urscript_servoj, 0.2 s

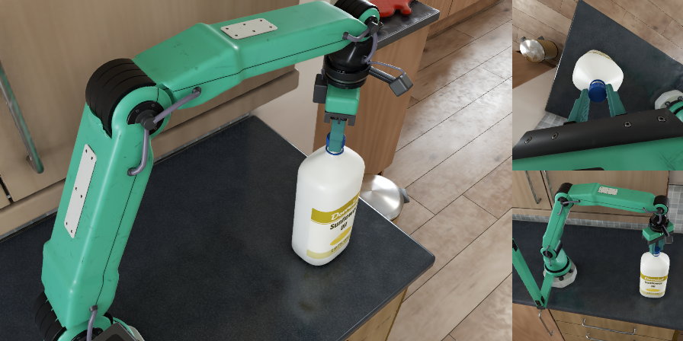R joints 10 20 76 83 -132, 481 -82 298, 1 0 -100, -84 -54 0, 30. Camera -82 -423 862, 52 48 -71, 69 -73 1
servoj([0.1693, 0.3539, 1.3332, 1.4485, -2.3050])
rq_move(185)

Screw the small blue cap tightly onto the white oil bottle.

servoj([0.1693, 0.3561, 1.3389, 1.4432, -2.3047])
rq_move(255)
